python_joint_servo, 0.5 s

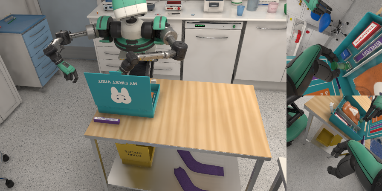R joints 95 68 -70 90 110 -90 -63, 516 -323 908, 0 -18 -98, 5 98 -18, 34, tips 15 23 124, 24 71 125, 7 72 126, -10 40 66, -21 39 60. L joints 99 32 -76 84 96 -63 -48, 614 13 923, 33 1 -94, 2 100 1, 21, tips 15 -28 124, 23 -64 125, 6 -64 125, -10 -42 56, -22 -42 51. Torso joints 157. Base. Camera 1659 427 1739, -77 -19 -62, -19 98 -6
right.servo_j([1.654, 1.179, -1.213, 1.570, 1.924, -1.570, -1.103])
right.gripper.move(0.034)
right.move_thumb(0.015, 0.023, 0.124)
right.move_index(0.024, 0.071, 0.125)
right.move_middle(0.007, 0.072, 0.126)
right.move_ring(-0.010, 0.040, 0.066)
right.move_little(-0.021, 0.039, 0.060)
left.servo_j([1.733, 0.550, -1.320, 1.466, 1.676, -1.091, -0.834])
left.gripper.move(0.021)
left.move_thumb(0.015, -0.028, 0.124)
left.move_index(0.023, -0.064, 0.125)
left.move_middle(0.006, -0.064, 0.125)
left.move_ring(-0.010, -0.042, 0.056)
left.move_little(-0.022, -0.042, 0.051)
torso.move(0.157)
base.move(0.000, 0.000, 0.000)

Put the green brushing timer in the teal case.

right.servo_j([1.657, 1.181, -1.211, 1.572, 1.926, -1.573, -1.101])
right.move_index(0.024, 0.072, 0.125)
right.move_little(-0.021, 0.040, 0.059)
left.servo_j([1.695, 0.444, -1.370, 1.315, 1.660, -1.014, -0.908])
left.gripper.move(0.006)
left.move_thumb(0.015, -0.035, 0.122)
left.move_index(0.023, -0.060, 0.124)
left.move_middle(0.006, -0.060, 0.124)
left.move_ring(-0.011, -0.043, 0.056)
torso.move(0.156)
